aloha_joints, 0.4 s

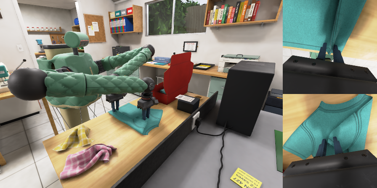R joints 109 43 -113 106 -80 81 -100, 759 -202 22, -2 -6 -100, -36 -93 6, 23. L joints 108 11 -104 117 102 -70 81, 525 -183 21, -2 -5 -100, -36 -93 6, 22. Torso joints 446. Base. Camera 1002 -839 468, -36 85 -39, 92 38 -2
[1.885, 0.187, -1.815, 2.037, 1.776, -1.216, 1.407, 0.20, 1.906, 0.752, -1.966, 1.850, -1.399, 1.409, -1.738, 0.21, 0.446, 0.000, 0.000, 0.000]

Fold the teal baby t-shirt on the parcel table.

[1.899, 0.207, -1.833, 2.047, 1.776, -1.244, 1.392, 0.20, 1.887, 0.727, -1.943, 1.830, -1.392, 1.380, -1.730, 0.21, 0.445, 0.000, 0.000, -0.001]
